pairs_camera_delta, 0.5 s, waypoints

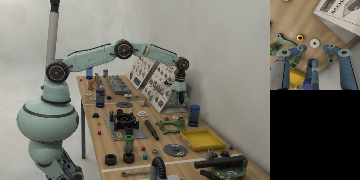R 253 87 1592, -7 95 29, 92 -5 38, 52, tips 0 -34 147, 29 17 146, -29 17 146. Base. Camera 641, 5 -95 -30

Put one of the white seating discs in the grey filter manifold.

position x=-2 y=+77 z=+21 rotation rx=+0.1 ry=+0.1 rz=-0.6 grip=+1 thumb thumb_x=+0 thumb_y=+0 thumb_z=+0 index index_x=+1 index_y=+0 index_z=+1 middle middle_x=-1 middle_y=+1 middle_z=+1
